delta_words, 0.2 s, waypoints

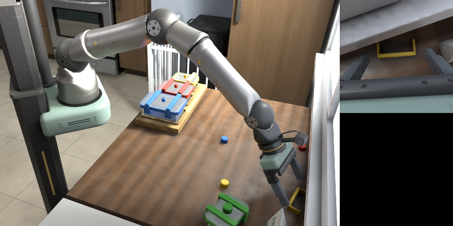R 336 642 614, 45 82 -34, -60 0 -80, 108. Base. Camera 686, 0 55 84, 100 -1 0

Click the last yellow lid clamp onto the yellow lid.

R right 3 down 11 near 1 tipaway 0 B500500500
